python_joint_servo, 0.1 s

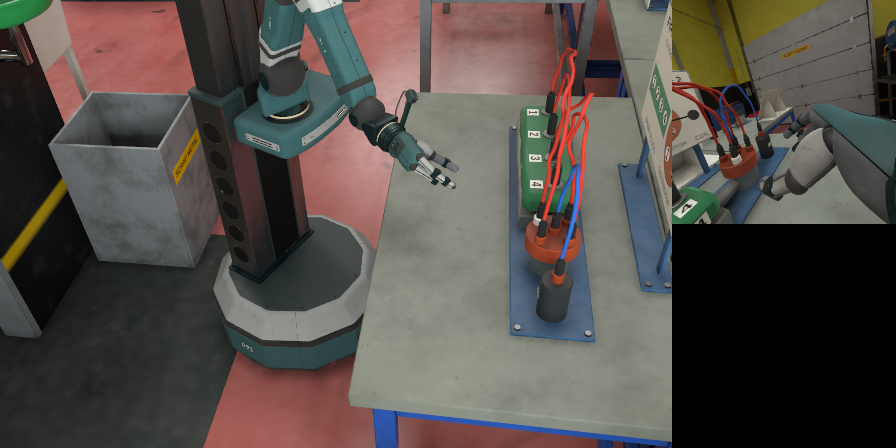R joints 20 14 129 -42 60, 629 -163 162, 85 25 -46, 40 -87 28, 47, tips 15 4 123, 15 89 124, 6 43 74. Torso joints 472. Base. Camera 1135 -1141 1029, -48 57 -67, 81 58 -8
arm.servo_j([0.341, 0.250, 2.249, -0.729, 1.042])
arm.gripper.move(0.047)
arm.move_thumb(0.015, 0.004, 0.123)
arm.move_index(0.015, 0.089, 0.124)
arm.move_middle(0.006, 0.043, 0.074)
torso.move(0.472)
base.move(0.000, 0.000, 0.000)

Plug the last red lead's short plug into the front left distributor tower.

finish()
